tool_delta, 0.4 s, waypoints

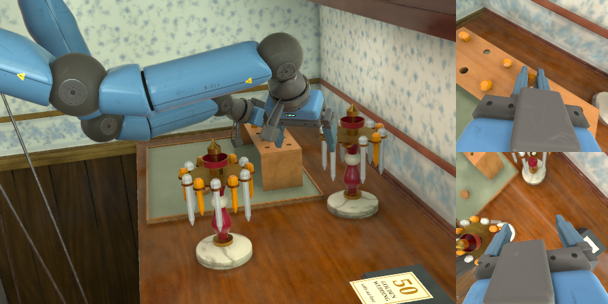R 118 361 963, 22 84 49, 91 0 -41, 94. L 104 500 1483, 72 50 48, 55 0 -83, 20. Base. Camera 637, -3 36 93, 100 8 0

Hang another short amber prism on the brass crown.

R500500500 L501500500500500500487 B500500500
